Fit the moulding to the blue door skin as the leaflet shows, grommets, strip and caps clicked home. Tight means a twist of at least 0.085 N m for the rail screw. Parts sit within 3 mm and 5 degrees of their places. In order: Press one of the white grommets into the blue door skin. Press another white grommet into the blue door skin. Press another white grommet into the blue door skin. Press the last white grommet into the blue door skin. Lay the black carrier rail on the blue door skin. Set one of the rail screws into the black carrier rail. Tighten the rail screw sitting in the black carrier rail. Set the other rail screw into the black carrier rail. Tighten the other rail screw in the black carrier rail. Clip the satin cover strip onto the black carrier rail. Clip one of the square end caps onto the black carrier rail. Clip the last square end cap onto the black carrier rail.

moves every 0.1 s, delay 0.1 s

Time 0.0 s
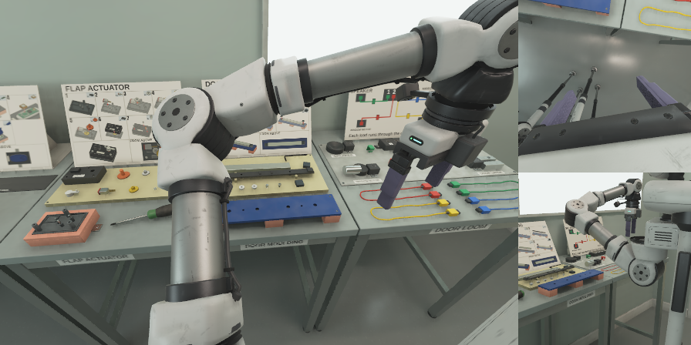C538 R567563323501600500590499544110e481534325 E474538

hold
B501499495
B505497483
B510493466
B515489450
B518487438
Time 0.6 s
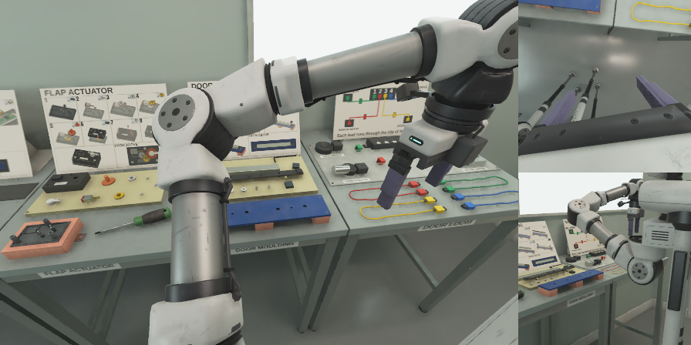C538 R567563323501600501590499544110e478534323 E474538

B520485431
B520485429
B519486433
B516488441
B513490454
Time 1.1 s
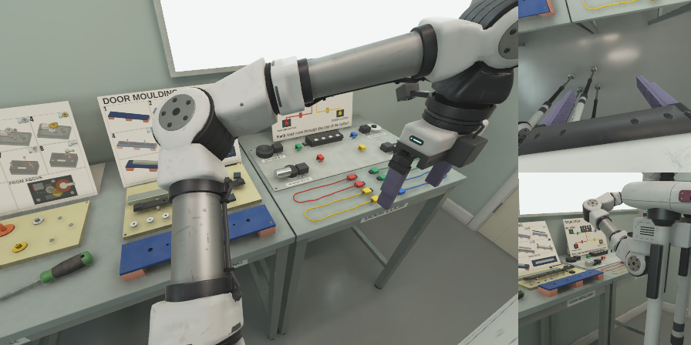C538 R567563322501600500590499544110e478534322 E474538

B508494470
hold
hold
hold
hold
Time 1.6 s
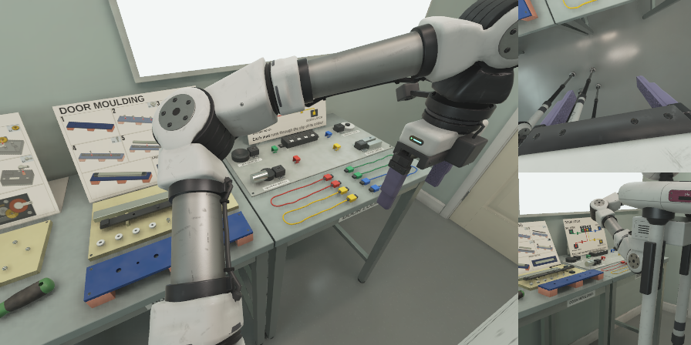C538 R567563323501600500590499544110e481534325 E474538

hold
hold
hold
E510502
E535507
E567514
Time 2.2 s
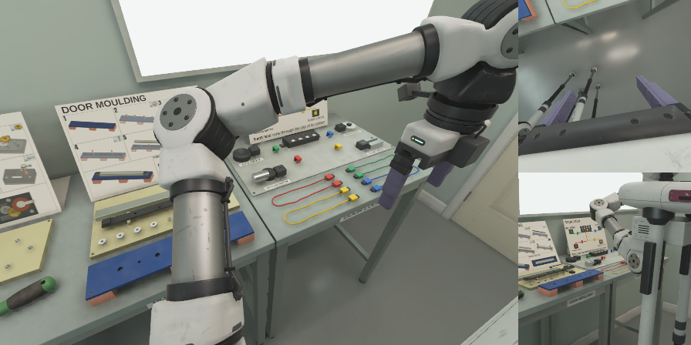C539 R568563322501600500590499543110e482534325 E475539

E591519
E595520
E575516
hold
hold
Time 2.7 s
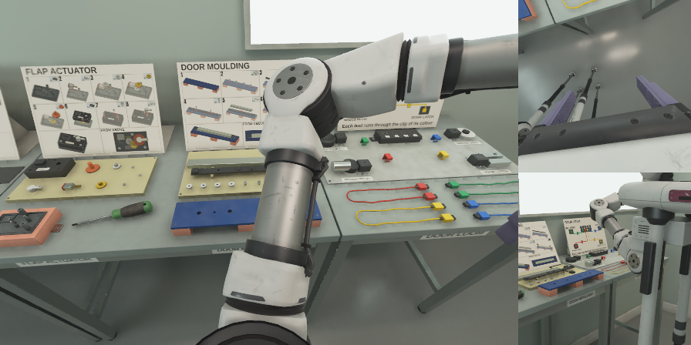C543 R599562290501600500600499504110e521533327 E498543

hold
hold
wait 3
R492502505500497500460
R482505511500494500460
R466509521500489500460
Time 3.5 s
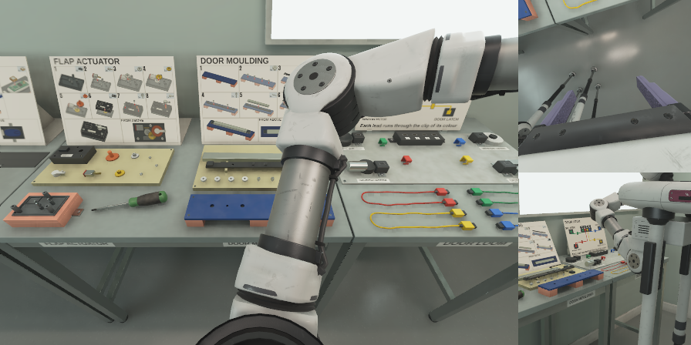C544 R600562286501600500600499501110e524532327 E500544

R454512529500486500500
R445514535500483500460
R442514536500481501460
R441515536500481501460
R440516536500481501469e429516494
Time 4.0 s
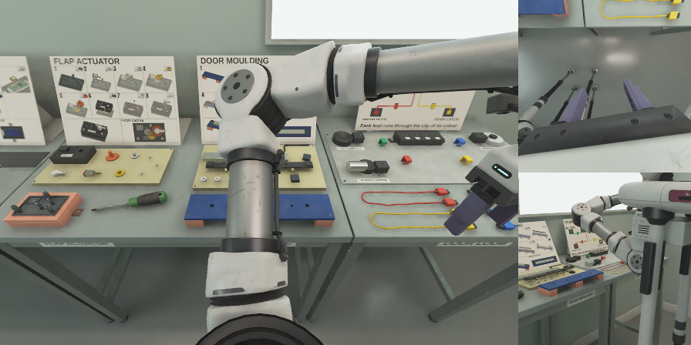C544 R578568301501600500597498525059e497538332 E500544

R440515537500481500500e424507482
R440515537500480501500e427507476
R441515536499481501500e431501467
R441516536499481501500e437504464
R441515537500481501500e444507464
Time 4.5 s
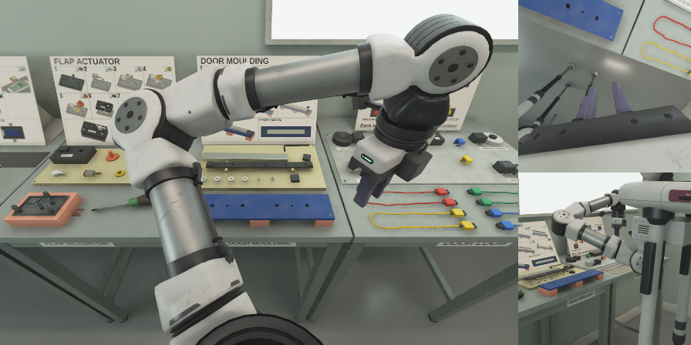C544 R548575319501600500583499556028e461543323 E500544

R441515536500481500500e451504460
R442515536500481500500e457502459
R441515537501481501500
R442515537500481501500
R442515537500481500500e477500468
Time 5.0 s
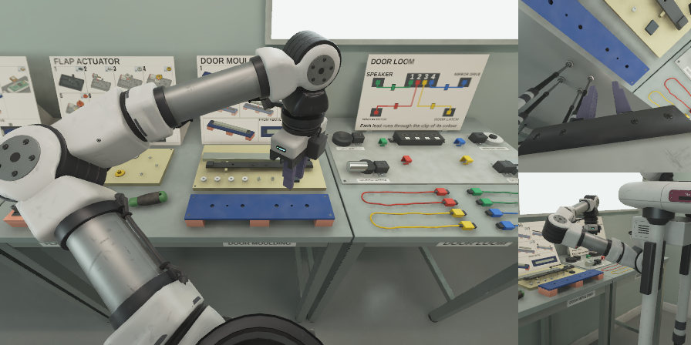C544 R518583337501600500560500580028e436546303 E500544

R442515536500481500500e481495469
R441514536501481501500e485500476
R442515537500481501500e489508486
R443516537500481501500
R447515534501478501500
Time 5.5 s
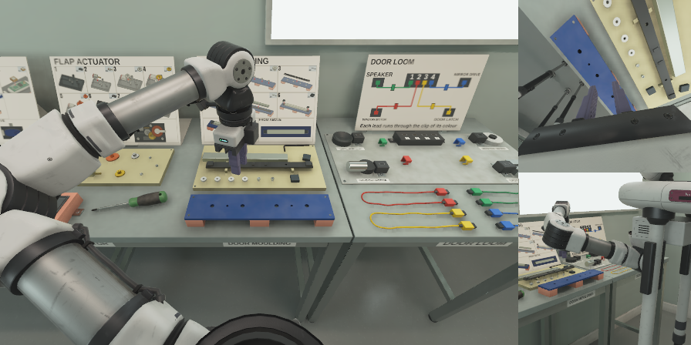C544 R489591356501600499531500595028e427548291 E500544

R454515529501477501500
R464515524500483500500
R473516519500491500500
R479519515
R482522512501499501500
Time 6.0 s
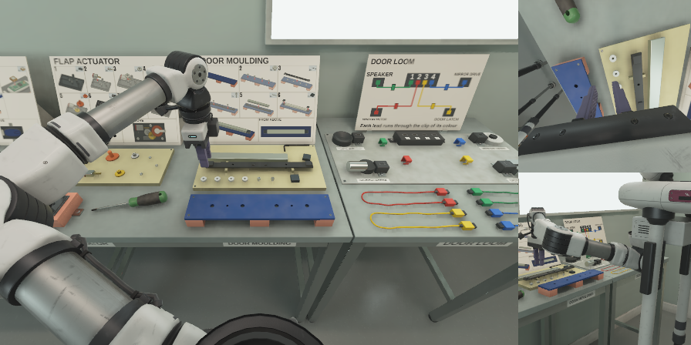C544 R467599369501600499501501600028e425552289 E500544

R487526509
R492525506
R496518503
R499509501
R500503500
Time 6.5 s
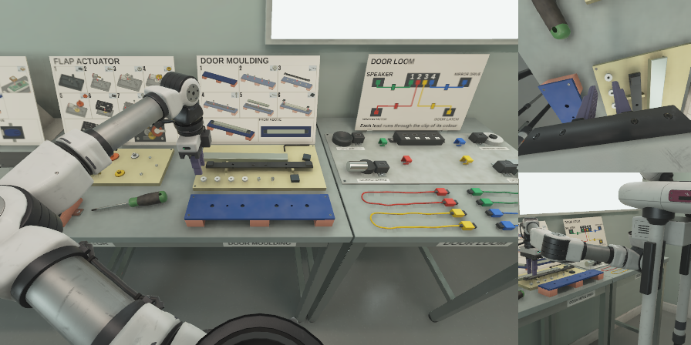C544 R461610373500600500500500600028e424558290 E500544

hold
hold
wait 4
R500506502
R500513503
R501518504
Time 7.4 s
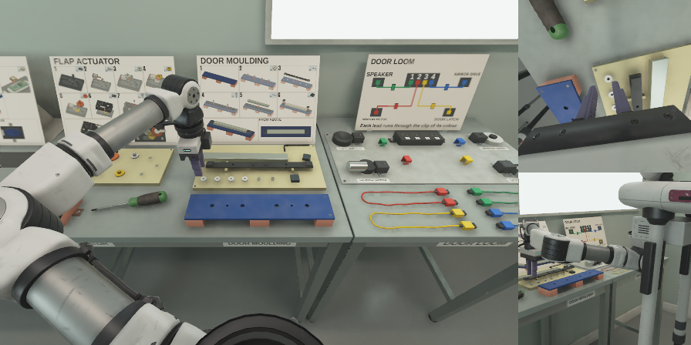C544 R461611374500600500500500600028e424559290 E500544

R501519504
R501518504
R500515502
R500510501
R500506500
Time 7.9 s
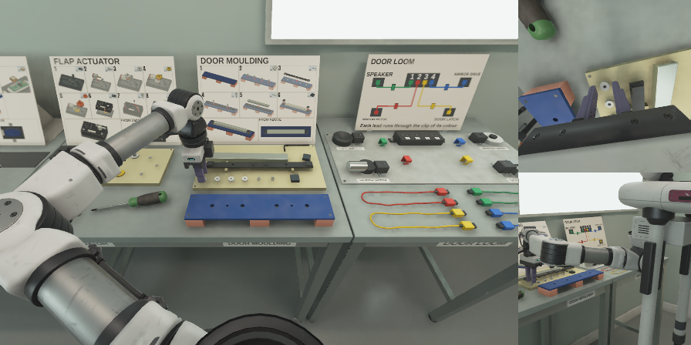C544 R461620375500600500500500600028e424563292 E500544

hold
hold
R500500500500500500472
hold
hold
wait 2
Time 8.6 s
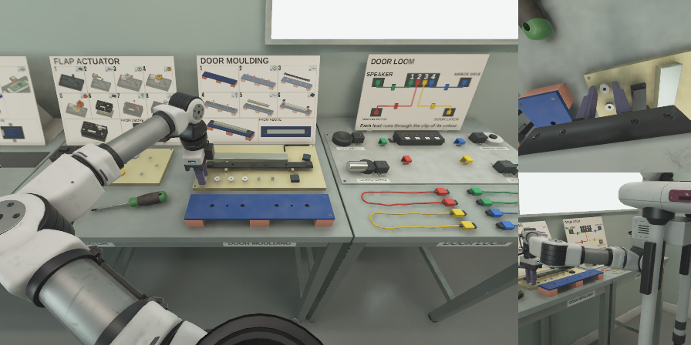C544 R461621375500600500500500600023e424564292 E500544

hold
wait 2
R500491500
R501481499
R503472493
R506471485
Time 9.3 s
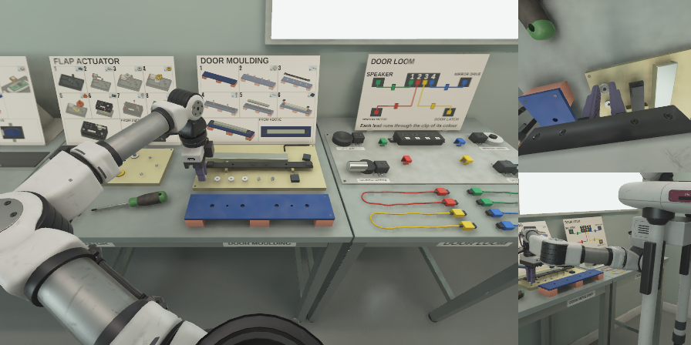C544 R461618375500600500500500600017e424562292 E500544

R510476471
R515485459
R518494451
R519499451
R516502459
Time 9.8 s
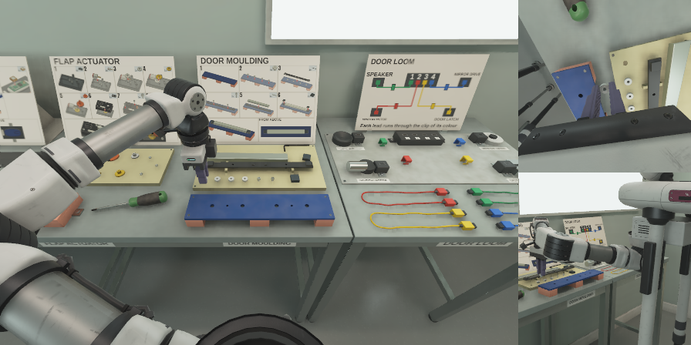C544 R467608360500600501500499600017e421556282 E500544

R513503469
R507504482
R503504493
hold
hold
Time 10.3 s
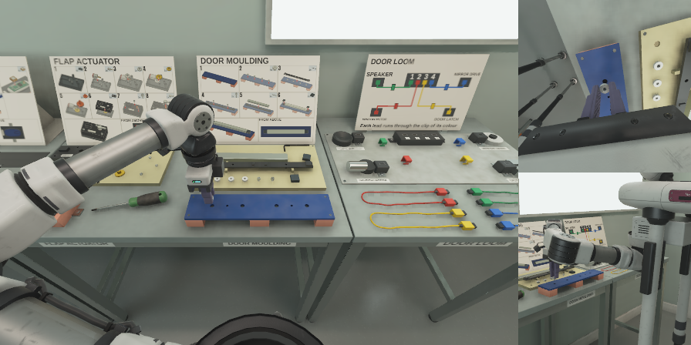C544 R472609346500600500500500600017e418556273 E500544

R500500500
hold
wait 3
R500506500
R500511500
R501514500
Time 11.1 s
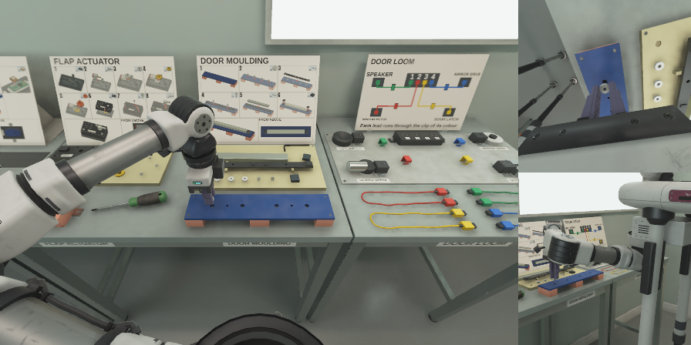C544 R472611347500600500500500600017e418556274 E500544

R501511500
R500508500
hold
R500503500
hold
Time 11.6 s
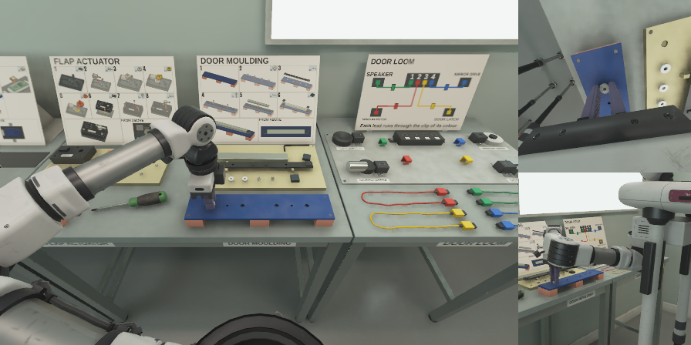C544 R472615347500600500500500600017e418559274 E500544

hold
hold
R500503500
R500507500
R500509500
R500511500
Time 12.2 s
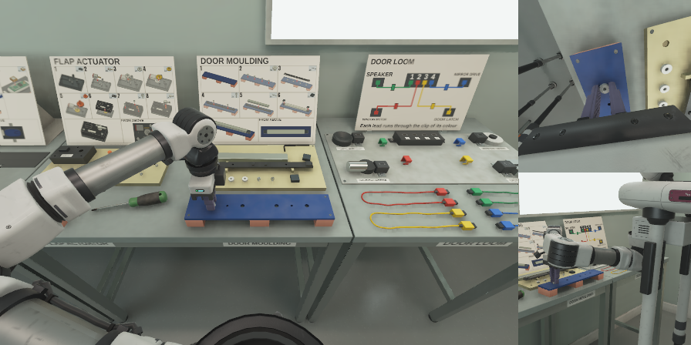C544 R472616347500600500500500600017e418559274 E500544

hold
R500510500
R500505500
R500500500
R500499500
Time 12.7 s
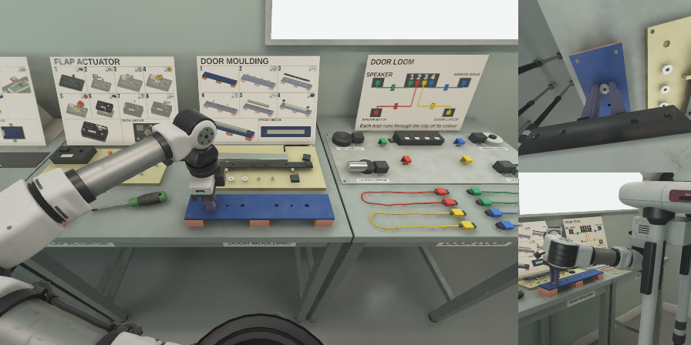C544 R472617347500600500500500600017e417560274 E500544

R500497500
hold
hold
R500499500
R500500500500500500510
R500501500500500500508
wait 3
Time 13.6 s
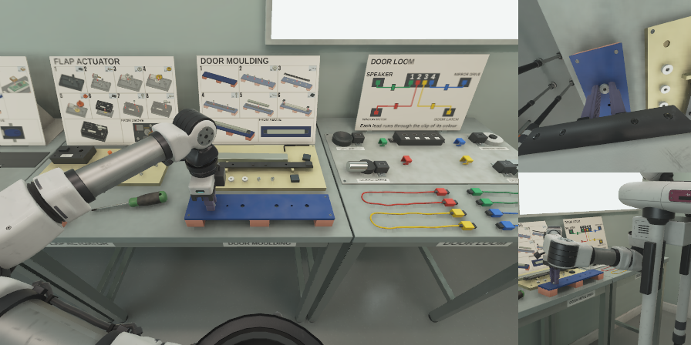C544 R472617347500600500500500600023e417559274 E500544

hold
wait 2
R500494502
R500488506500500500503
R500488519
R499493532
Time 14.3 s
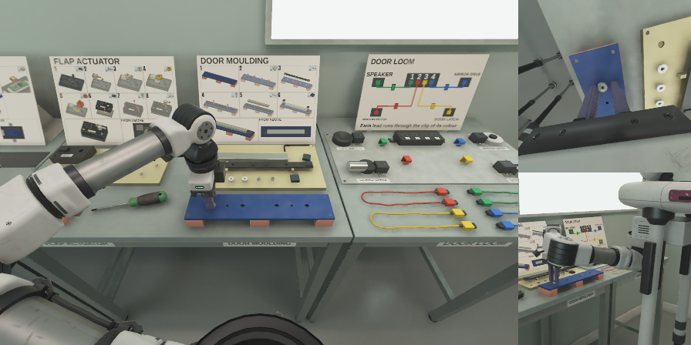C544 R472614348500600500500500600025e418559275 E500544

R499497543
R499499546
R499500543
R499501538
R499505528
